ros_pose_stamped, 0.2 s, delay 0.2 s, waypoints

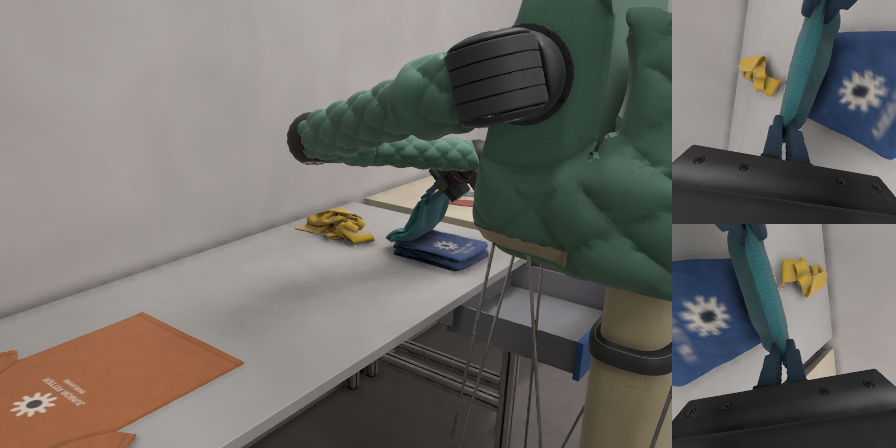R 570 -519 987, 72 8 -69, 69 0 72, 8. L 566 -390 988, 72 -4 -69, -69 -5 -72, 7. Base. Camera -353 1113 1473, 61 -73 -31, -77 -64 0
right_pose: {position: {x: 0.5699, y: -0.5190, z: 0.9874}, orientation: {x: 0.639, y: 0.661, z: 0.303, w: 0.251}}
right_gripper: {position: 0.0082}
left_pose: {position: {x: 0.5656, y: -0.3899, z: 0.9878}, orientation: {x: -0.663, y: 0.638, z: -0.297, w: 0.256}}
left_gripper: {position: 0.0066}
base: {forward: 0.0000, left: 0.0000, turn_left: 0.000}

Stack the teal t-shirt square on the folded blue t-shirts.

right_pose: {position: {x: 0.5426, y: -0.5206, z: 0.9651}, orientation: {x: 0.640, y: 0.660, z: 0.304, w: 0.248}}
right_gripper: {position: 0.0069}
left_pose: {position: {x: 0.5373, y: -0.3917, z: 0.9649}, orientation: {x: -0.663, y: 0.637, z: -0.297, w: 0.256}}
left_gripper: {position: 0.0049}
